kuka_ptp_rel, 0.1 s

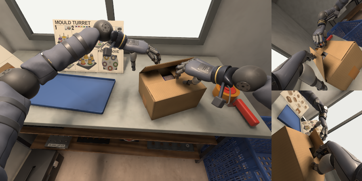R joints 56 63 -53 120 68 -37 -7, 553 -163 937, 51 18 -84, 44 78 44, 21, tips 16 28 124, 21 64 125, 4 64 125, -12 65 121, -27 67 109. L joints 82 26 -71 73 115 -59 -53, 611 -9 958, 13 -33 -94, 0 94 -33, 96, tips 15 11 123, 18 -102 125, 4 -104 125, -13 -105 121, -28 -103 103. Torso joints 578. Base. Head 4 46. Camera 129 7 1291, 70 4 -72, 6 -100 0

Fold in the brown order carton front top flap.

R: PTP_REL {A1 -0.10, A2 -0.04, A3 -0.04, A4 0.04, A5 -0.22, A6 0.06, A7 0.10}
R: GRIP(41.2)
L: PTP_REL {A1 -0.78, A2 1.28, A3 -1.05, A4 2.56, A5 -0.21, A6 1.79, A7 0.51}
SET_torso({t1 1.1})
